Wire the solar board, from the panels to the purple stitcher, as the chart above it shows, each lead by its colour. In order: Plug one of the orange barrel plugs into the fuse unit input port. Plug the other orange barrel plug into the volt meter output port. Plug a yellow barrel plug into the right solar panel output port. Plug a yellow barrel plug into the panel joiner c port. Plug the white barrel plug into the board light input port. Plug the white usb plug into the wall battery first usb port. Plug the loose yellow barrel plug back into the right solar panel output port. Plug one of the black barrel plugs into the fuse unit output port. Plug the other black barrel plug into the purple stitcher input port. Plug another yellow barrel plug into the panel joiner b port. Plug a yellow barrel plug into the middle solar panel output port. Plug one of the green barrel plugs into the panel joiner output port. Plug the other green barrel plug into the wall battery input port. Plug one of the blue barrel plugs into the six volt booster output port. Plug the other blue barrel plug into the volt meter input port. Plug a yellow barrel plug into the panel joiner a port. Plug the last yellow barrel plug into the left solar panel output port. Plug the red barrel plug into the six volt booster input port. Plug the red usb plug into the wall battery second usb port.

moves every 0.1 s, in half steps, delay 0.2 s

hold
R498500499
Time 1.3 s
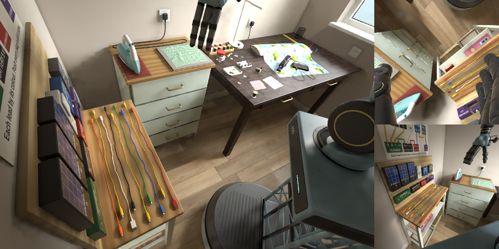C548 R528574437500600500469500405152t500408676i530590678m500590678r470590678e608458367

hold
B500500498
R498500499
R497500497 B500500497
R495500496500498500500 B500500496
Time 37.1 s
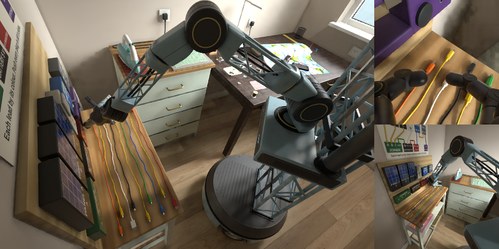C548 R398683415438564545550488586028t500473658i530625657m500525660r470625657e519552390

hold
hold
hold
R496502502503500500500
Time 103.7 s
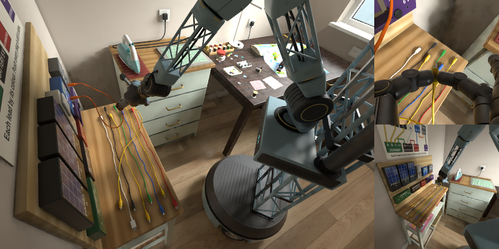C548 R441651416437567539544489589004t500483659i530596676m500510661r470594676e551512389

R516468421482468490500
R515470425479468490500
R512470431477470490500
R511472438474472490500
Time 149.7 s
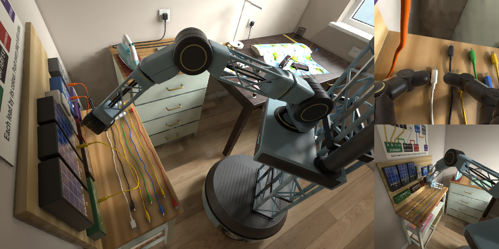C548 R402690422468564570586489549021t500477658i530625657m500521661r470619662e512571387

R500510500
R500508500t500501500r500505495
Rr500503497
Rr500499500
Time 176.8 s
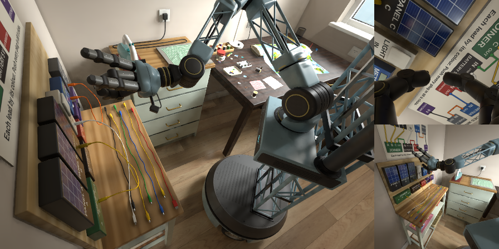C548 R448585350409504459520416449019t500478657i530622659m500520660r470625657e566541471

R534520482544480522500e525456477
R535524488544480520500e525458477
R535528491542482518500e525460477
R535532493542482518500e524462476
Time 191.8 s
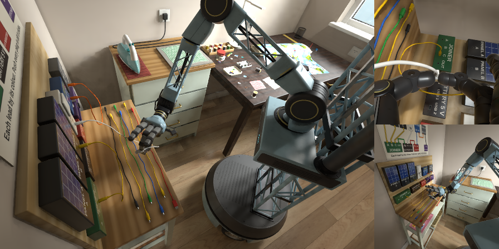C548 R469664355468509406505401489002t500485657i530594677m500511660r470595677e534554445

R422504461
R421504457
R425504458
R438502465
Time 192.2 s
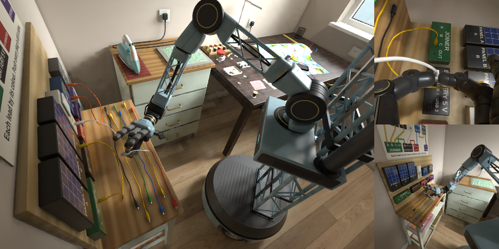C548 R454665350467501406504400498002t500485657i530594677m500511660r470595677e528564443

R454502473
R471500485
R484500491t500511494m500481489
R493500496t500510495m500483490r500499500
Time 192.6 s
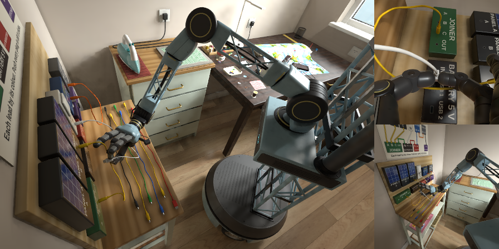C548 R440665342467501406505400498002t500485657i530594677m500511660r470595677e522570435

Rt500507497i500498501m500488494r500498500
R500500500500502500500t500506498m500490495
Rt500506497i500499500
Ri500501499m500489494r500501500
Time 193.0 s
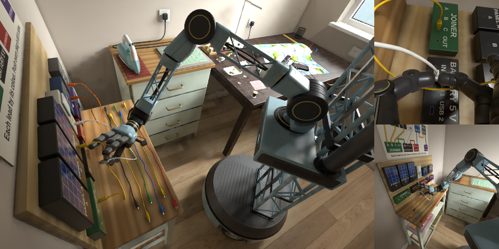C548 R438666341466501406505400497003t500485657i530593677m500512660r470593677e522570435

hold
R497498500500500497500
R490500502501498496500e499502502
R479500503502498491500
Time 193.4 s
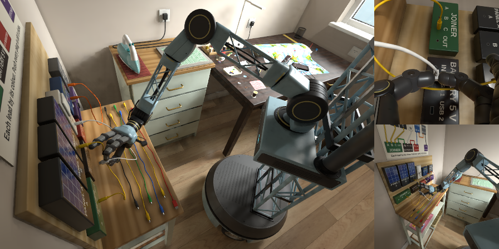C548 R438665341466501406504400498003t500485658i530594676m500512660r470594677e522570435

R468502506501496487500
R466500502501496487500i500501500m500488493r500501499
R473500500502498491500m500489494
R480498499501500496500
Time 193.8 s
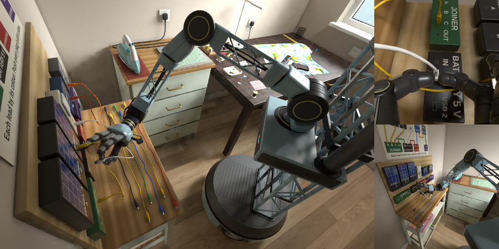C548 R432666342469504405496400497003t500485658i530594676m500512660r470594677e520571432

R486498495
R490500496
R490500494t500507497m500487493
Rt500509496m500485492
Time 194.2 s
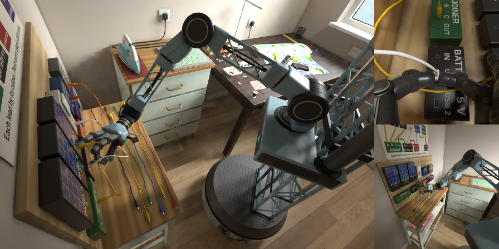C548 R429666342469505405494400496003t500485657i530595676m500512660r470595676e519572431

Rt500510495m500483490
R498498499t500511494m500481489
Rt500512493m500479487
Rt500513493
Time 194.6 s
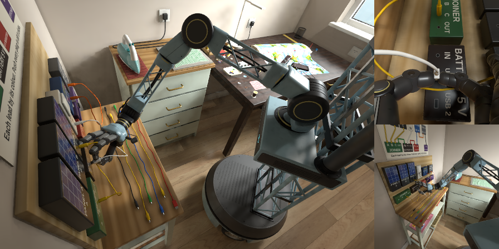C548 R429666341469505405494400496003t500485657i530595676m500511660r470595676e519572430

Rm500479487
R500498500
R502500501497502500500
R506500502493504505500
R506500502489506506500t500510495i500498501m500483491r500499501
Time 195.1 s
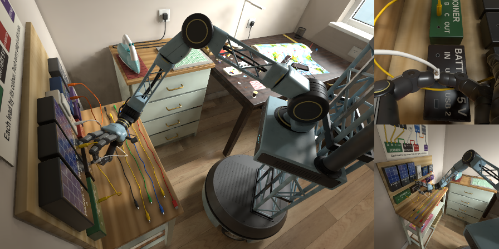C548 R429666341469505405494400497002t500486657i530595676m500511660r470595676e519572430

R503500503489506506500t500508496m500486493r500498501
R502502501493504505500t500507496m500487493
Rt500506497m500489494
Rr500501500
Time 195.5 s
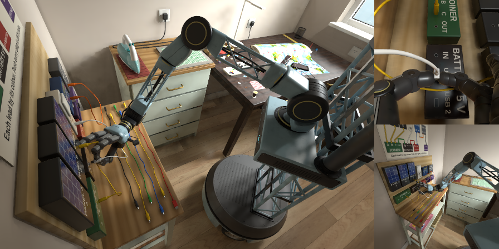C548 R429666342465498406498400503003t500485657i530594677m500512660r470594677e519575433

Ri500501500
hold
hold
hold
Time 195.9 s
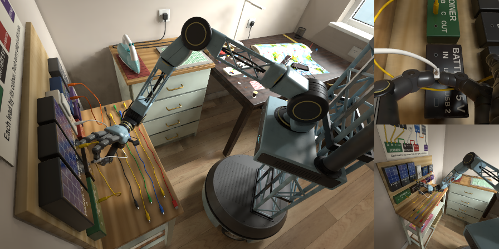C548 R429666342464497407499400504003t500485658i530594677m500512660r470594677e519576434

R500498500498502499500
R499498502500504497500
R496500499500506497500
R493500496498506499500
R491500495
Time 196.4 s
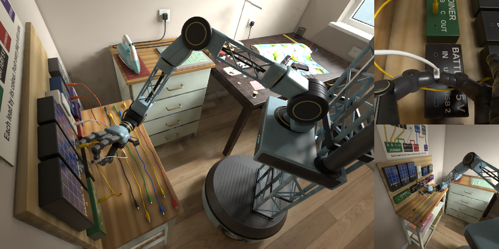C548 R429666342463497407497400504003t500485658i530594677m500512660r470594677e519576434

R491500498
R493500496t500507496i500500499m500487493
R493502496t500509496m500485492
Rt500510495m500483491
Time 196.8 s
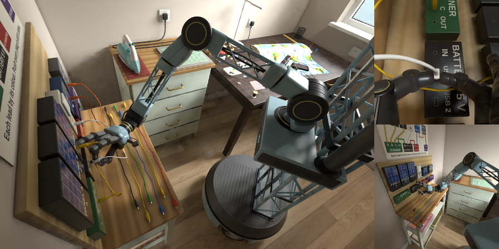C548 R428666341461496408497400505003t500485657i530595677m500512660r470594677e519576434

Rt500511494m500481489
Rt500512493m500479487
Rt500513493m500478487
hold
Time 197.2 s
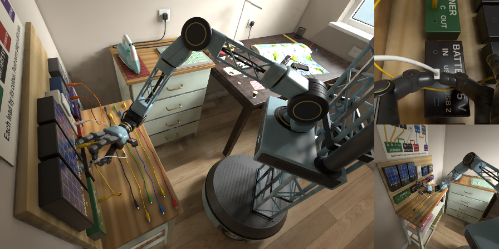C548 R427666341461496408497400505003t500486657i530594676m500512660r470594677e519577434

R495500496503502503500
R495500496506502505500
R494500492506500505500
R491500489505500504500
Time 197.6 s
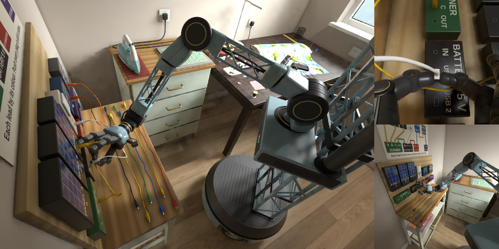C548 R427666341460497408499400504002t500486657i530594676m500512660r470594677e519576434

R486500488503500503500
R486500485
R489500488
R489500488
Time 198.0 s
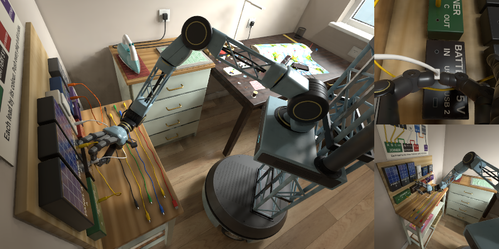C548 R426666340460499408502400501002t500486657i530594676m500512659r470594677e519576432

R494500492
R497500497
R500500500
R503500500
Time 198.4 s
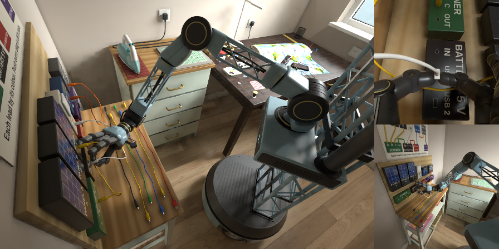C548 R426666340460499408501400501002t500486657i530594676m500512659r470594677e519576433

hold
hold
R500500500
hold
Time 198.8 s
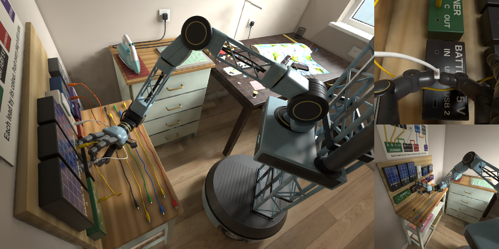C548 R427666340460499408501400501002t500486657i530594676m500512660r470594677e519575433

Rt500512493
Rt500508495i500508497m500484491r500508496
Rt500501499i500517491m500496497r500517491
Rt500495501i500522487m500504500r500528482
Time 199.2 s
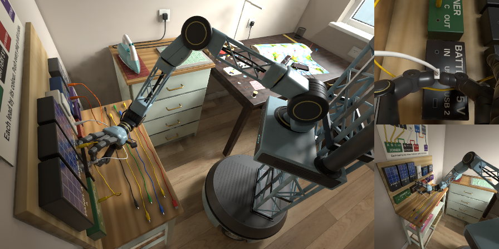C548 R427666340460499408501400501002t500486657i530595676m500512660r470595677e519575433

Rt500495501i500520486m500505500
Rt500495500i500515489m500505500r500517487
Rt500497500i500509493m500503500r500519485
Rt500499500r500520483
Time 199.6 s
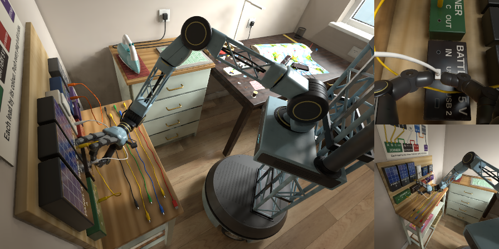C548 R427667340461499408501400500012t500481658i530620661m500517660r470610669e519575432

Rm500499500r500522481
Rm500499500r500522481
R502492501r500523480
R505490504r500525477
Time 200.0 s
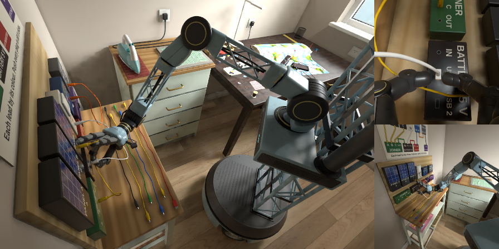C548 R427667340461500408501400500014t500480658i530624657m500517660r470610668e519575432

R509488511r500527474
R518488519r500529472
R524488524r500530470
R529486528i500500499r500532469
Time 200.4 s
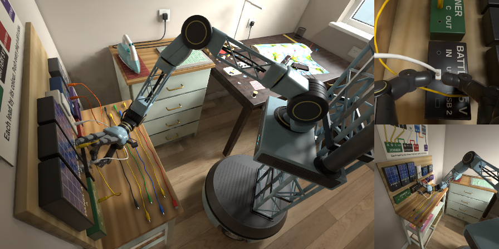C548 R428667341461501408499400500014t500480658i530624657m500517660r470610669e519574433

R529498525r500505495e513498527
R522502517i500504495r500493507
R517502514i500506494r500490510
R509502508i500507494
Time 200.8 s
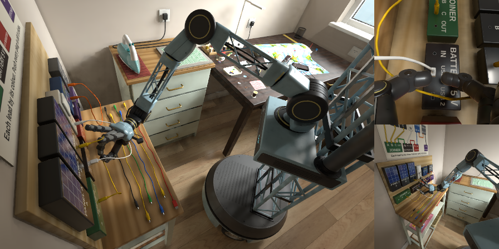C548 R433665346460500408500400500014t500480658i530617664m500517660r470633649e523571438

Ri500508492r500498502
Ri500508491
Ri500511489
Rt500498500i500510489m500502500r500504496
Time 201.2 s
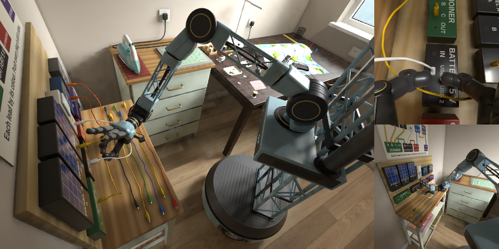C548 R434665347460500408501400500014t500480658i530618663m500517660r470622659e523570438

Rt500495500i500511488m500505500r500503497
Rt500491500i500511487m500509500
Rt500489501i500513485m500511500r500504497
Rt500488500i500514483m500512500
Rt500489502i500514483m500511502r500502498
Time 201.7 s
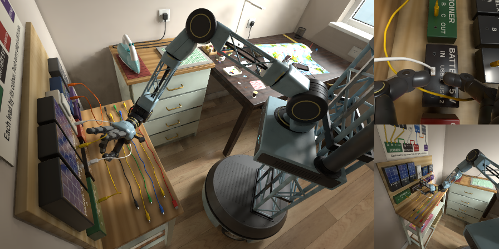C548 R434665347460500408501400500025t500475658i530623659m500523660r470622659e523571438

Rt500492502i500512484
Ri500509486m500504502
R506500502i500508488
R512500511i500507489
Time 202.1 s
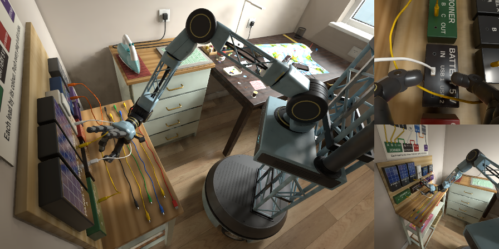C548 R434665347460500408501400500049t500463659i530630652m500535662r470625657e523571438

R520500523i500507489
R534498543i500507489
R548498560i500507489
R556496570i500507489
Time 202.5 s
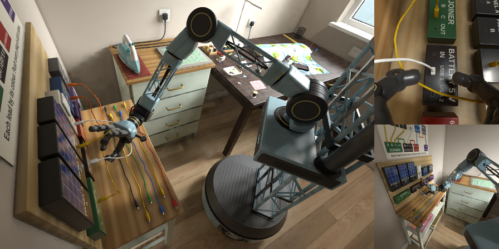C548 R437664350460500408500400500051t500462660i530631651m500536662r470625657e525568441

R557496571i500507489
R557496568i500507489
R554496566i500509487
R545498555i500512484
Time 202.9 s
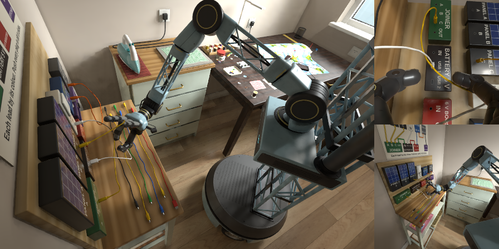C548 R448664364459501409500400499051t500462660i530628654m500536662r470625657e532562449

R531498538i500512484e516512533
R518500521i500509488
Ri500496504
Ri500492508
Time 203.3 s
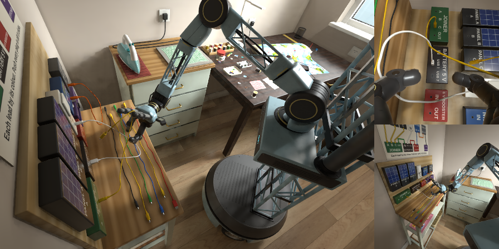C548 R456663374459501409500400499051t500462660i530634648m500536662r470625657e536561454

Ri500493507
hold
hold
hold
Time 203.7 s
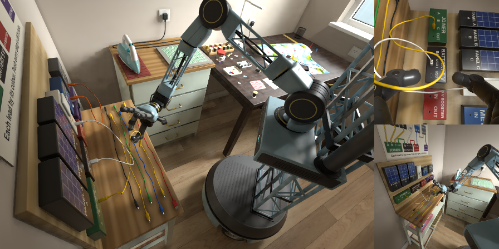C548 R456663374460499408501400501051t500462660i530622659m500536662r470625657e536562455

hold
hold
hold
hold
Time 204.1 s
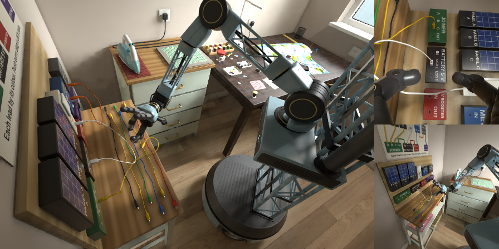C548 R456663374460499408501400501051t500462660i530621660m500536662r470625657e536562455

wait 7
R502496501503500503500t500503498m500497498
R503494503506500505500t500507498m500493498
R505492504511500509500t500510498m500490498
R505490507516502512500t500510499m500490499
R506490508524502515500m500494499
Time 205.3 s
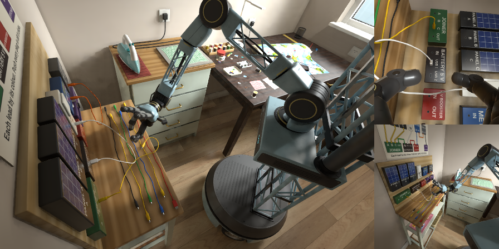C548 R457662374460500408504400498043t500466659i530621660m500532661r470625657e537560454

R511494509527500518500t500506500m500495500
R511502509528500519500t500502499i500502498m500496498r500498502
R511508509530500521500t500498500i500503497m500499500r500499500
R511512509531498519500t500501500m500499500r500500499
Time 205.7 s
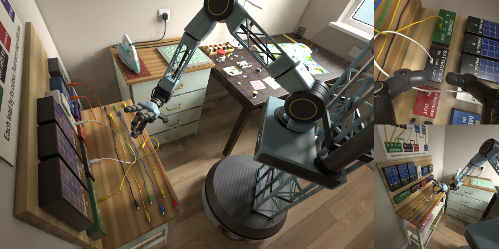C548 R458661375459510409514403483027t500474658i530621660m500524660r470625657e539552452

R511514509531496519500t500501499m500496499r500500499
R511516509531496519500t500507497i500500499m500489495r500497503
R511518509531496519500t500501500i500504496m500500501r500501500
R509518508531494519500t500501501i500503497
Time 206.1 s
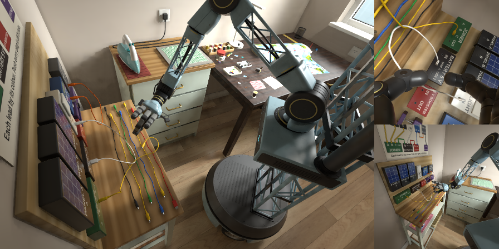C548 R460664378458524412529412462024t500474658i530620661m500522659r470624657e542545449

R511520509531494519500i500507494m500506503
R511520509532494518500
R509518511531492516500
R511518509531490516500
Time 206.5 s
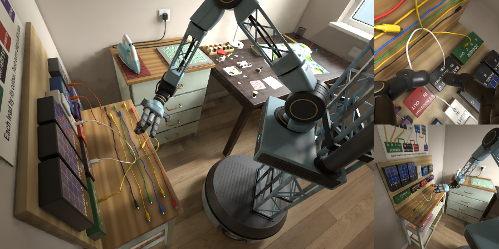C548 R463669380456538419545431443021t500477658i530620661m500521660r470625657e544538444

R511520509531490516500
R509518508531490516500
R509520508531490516500
R511520509532490515500
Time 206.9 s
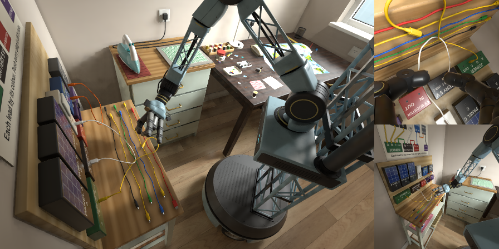C548 R464673382456549425556449435022t500477658i530624658m500522660r470625657e545535441

R511520509531488513500e507482482
R512522508531486513500e505486486
R511522509529488512500
R508520507526490510500
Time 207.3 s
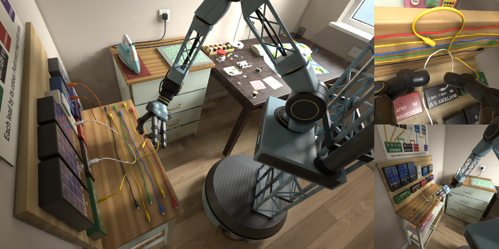C548 R466677384456560433567472431022t500477658i530624658m500522660r470625657e546531437

R506518505520490507500
R505514504514494505500
R503508503510496504500
hold
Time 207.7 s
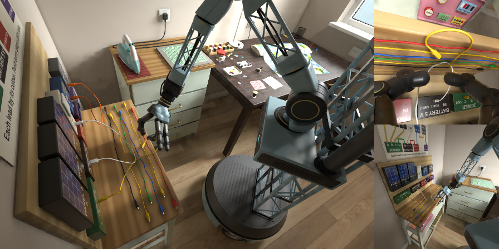C548 R468682386457569442575492434022t500477658i530624658m500522660r470625657e546529434

R500500500
hold
hold
R498506496500502500500
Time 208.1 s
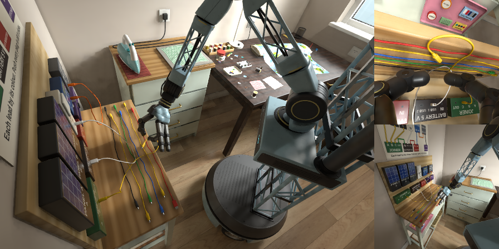C548 R469683387456570444576495435022t500477658i530624658m500522660r470625657e546529433

R494514492
R491524486500504500500
R489530482
R490532484500504500500
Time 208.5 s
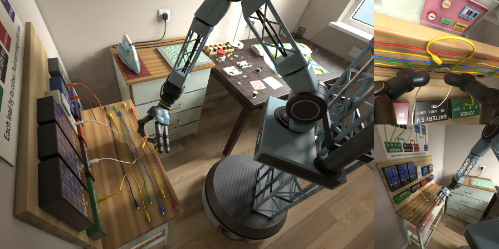C548 R468685385456570444575495434022t500477658i530624658m500522660r470625657e545530433

R492530488
R495524493
R500518497
R500512500
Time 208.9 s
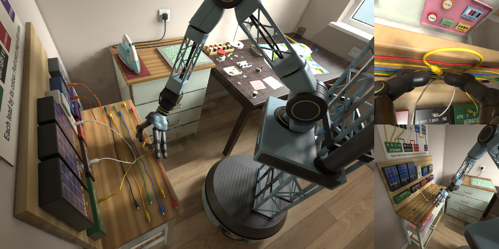C548 R466692382455570445573494432022t500477658i530624658m500522660r470625657e540536433

R499508502
Rt500499500
hold
Rt500498501
hold
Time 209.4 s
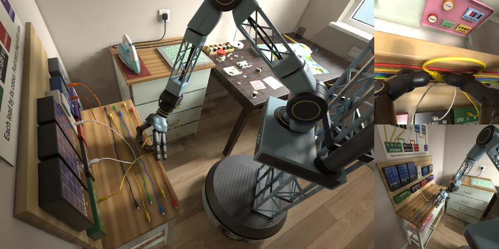C548 R465694382454570445573495432021t500477657i530624658m500522660r470625657e538538433

R502504501t500501501m500498500
R502506501t500504501m500495500
R502508501
Rt500504501m500495500
R504510498m500495500
Rt500503500m500495500
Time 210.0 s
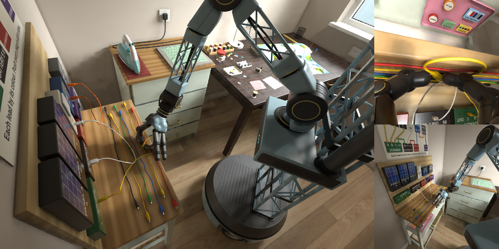C548 R465694382454570446573496432015t500479657i530624658m500518660r470625657e538538433

Rt500504500m500495500
Rm500495500
Rt500499500m500499499
R504504498t500505498i500499501m500491495r500497503
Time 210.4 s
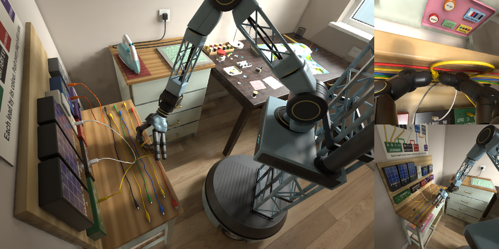C548 R465694382454570446573496432009t500481658i530624658m500513660r470625657e538538433

R504498498t500511495i500495504m500484490r500493506
R503490497t500514493i500492507m500480487r500493506
R501480498t500512494i500492507m500482489r500492506
R500472500t500509496i500492506m500487493r500492506
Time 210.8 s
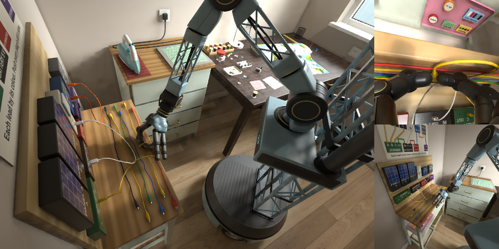C548 R466694382455571446573495432005t500481657i530622659m500510659r470622659e539538433

R500468500t500506497i500491506m500491495r500492506
R500468500i500494504r500492505
R500470500r500492505
R502482501r500493504
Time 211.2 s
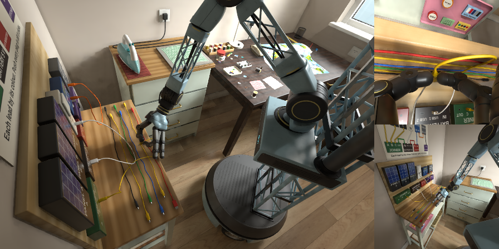C548 R466689382455570446573495432005t500482658i530609670m500510660r470612667e541533432

R500494500r500492504
hold
Rr500494503
Rr500494503e502502510
